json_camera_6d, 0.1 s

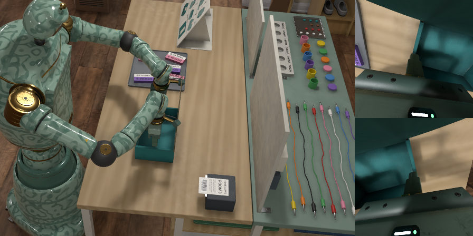R -91 102 1803, -6 77 64, -7 63 -77, 0. L -72 -63 1963, -4 61 79, -9 79 -61, 0. Base. Camera 1476, 6 -69 -72
{"right": {"position": [-0.091, 0.102, 1.803], "rotation": [0.995, 0.095, -0.015, -0.072, 0.631, -0.772], "gripper": 0.000}, "left": {"position": [-0.072, -0.063, 1.963], "rotation": [0.995, 0.098, -0.020, -0.090, 0.789, -0.608], "gripper": 0.000}, "base": [0.000, 0.000, 0.000]}

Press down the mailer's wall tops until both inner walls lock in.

{"right": {"position": [-0.091, 0.103, 1.808], "rotation": [0.995, 0.097, -0.012, -0.069, 0.614, -0.786], "gripper": 0.000}, "left": {"position": [-0.073, -0.057, 1.964], "rotation": [0.995, 0.098, -0.020, -0.091, 0.804, -0.588], "gripper": 0.000}, "base": [0.000, 0.000, 0.000]}
